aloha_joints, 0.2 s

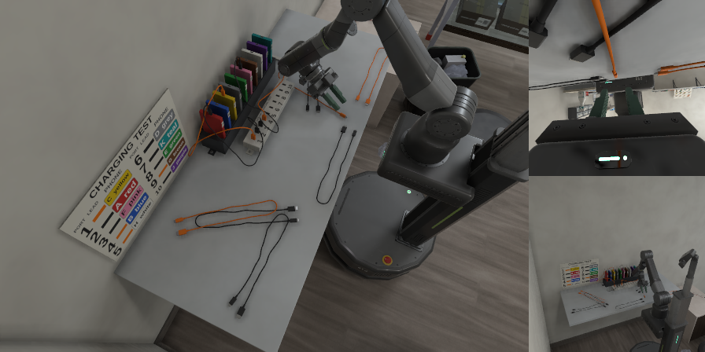R joints 1 58 84 10 97 7, 385 -32 51, -84 19 -50, -22 -98 0, 32. Torso joints 485. Base. Camera 289 785 991, 20 -41 -89, -90 -44 0
[0.020, 1.014, 1.462, 0.173, 1.699, 0.125, 0.29, 0.485, 0.000, 0.000, 0.000]

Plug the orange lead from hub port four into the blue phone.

[0.017, 1.025, 1.468, 0.176, 1.683, 0.124, 0.19, 0.485, 0.000, 0.000, 0.000]
